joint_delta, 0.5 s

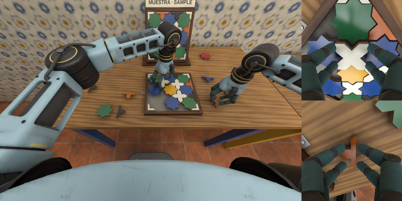R joints 100 81 -99 122 -88 91 -24, 392 -329 31, 0 0 -100, -43 -90 0, 20, tips 19 -18 131, 19 18 131, -19 18 131, -19 -18 131. L joints 93 -1 -88 66 -88 93 21, 494 -62 49, 0 0 -100, 71 -70 0, 50, tips 19 33 131, 19 -33 131, -19 -33 131, -19 33 131. Torso joints 573. Base. Head 0 57. Camera 123 -2 439, 54 0 -84, 0 -100 0

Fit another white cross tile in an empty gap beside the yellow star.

R485506492503486482499488t500507500i500495500m500493500r500505500 L494496495495496493498499t500501500i500499500m500499500r500501500 B500500500 E499500
